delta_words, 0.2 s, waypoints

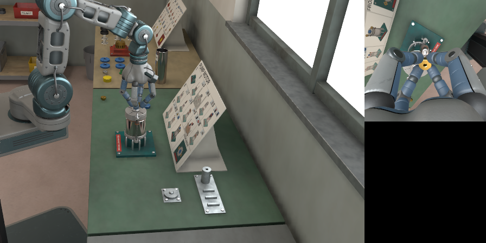R -103 704 1318, 0 100 0, -99 0 12, 17, tips 0 -18 156, 17 0 157, 0 18 157, -18 0 157. Base. Camera 919, 4 50 86, 100 -8 0

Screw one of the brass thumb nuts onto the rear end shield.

R right 1 down 15 near 1 close 15t500517491i472500482m499471482r527500483 B500500500
